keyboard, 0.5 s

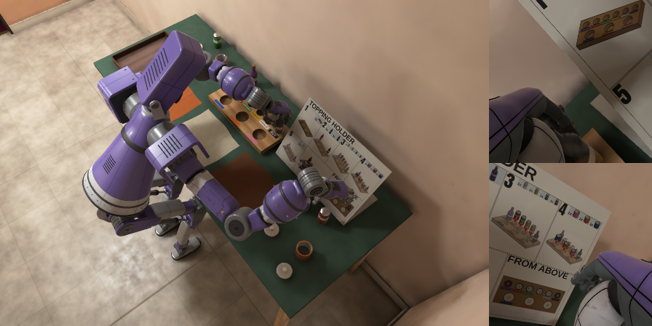R 287 1179 575, 0 100 0, 97 0 25, 96, tips 15 -12 123, 21 106 124, 4 106 125, -13 107 122. L 137 1282 987, 0 100 0, -91 0 -41, 33, tips 15 -21 124, 24 -69 125, 6 -69 125, -10 -43 56. Base. Camera 1367, -1 85 52, 100 1 0

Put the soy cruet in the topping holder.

L> z16 thumb -1 16 1 index 1 -14 1 middle 0 -14 1 ring 0 1 4
